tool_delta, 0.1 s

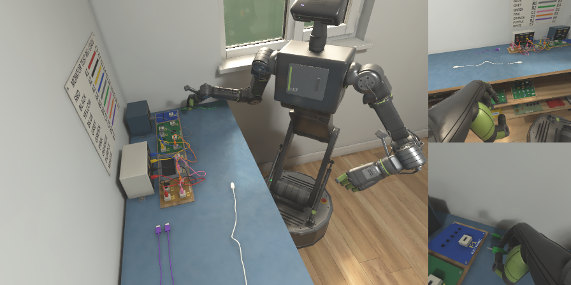R -238 856 1342, -51 85 -10, -21 -1 98, 1, tips 18 35 106, 18 56 108, 7 44 63, -10 41 57, -21 40 52. L 415 761 643, -19 86 47, 93 0 37, 15, tips 17 -26 107, 17 -68 108, 7 -44 74, -10 -40 66, -21 -39 60. Base. Camera 898, -6 65 76, 100 9 0

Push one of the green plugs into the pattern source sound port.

R486455475503499497499t501509495i502490494m500501500r499501499l500501499 L499500500500500500501t500500500i500500500m500500499r500500500l500500500 B500500500
